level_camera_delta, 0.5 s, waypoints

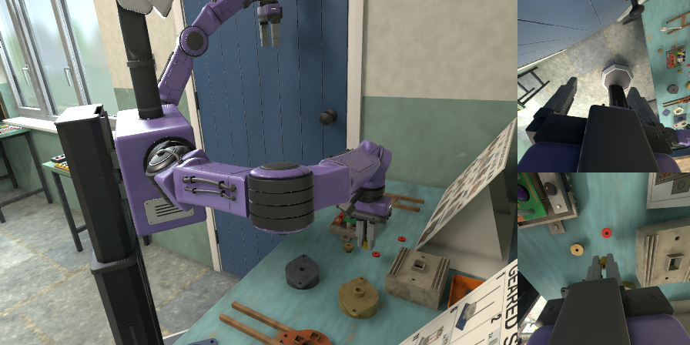R 220 486 708, 0 100 0, 82 0 -58, 13. L 39 40 1316, 0 100 0, 34 0 -94, 94. Base. Camera 543, -3 37 93, 100 8 0

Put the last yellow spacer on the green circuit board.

R494436569500500500487 L499501500 B501500500
